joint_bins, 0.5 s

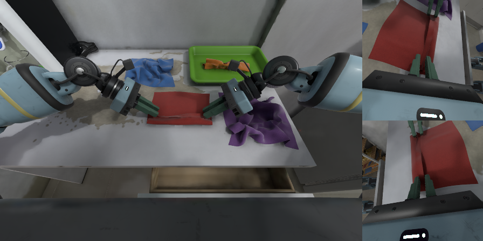R joints 121 50 -94 108 -54 49 -45, 487 -88 150, -12 76 -63, 98 0 -19, 14. L joints 104 48 -71 107 -67 60 -38, 495 88 148, -11 -76 -64, -98 -1 18, 14. Torso joints 238. Base. Head 0 57. Camera 234 0 495, 54 0 -84, 0 -100 0

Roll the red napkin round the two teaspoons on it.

128 131 127 136 115 117 128 32 127 131 128 135 118 121 125 32 128 128 128 128 128 128
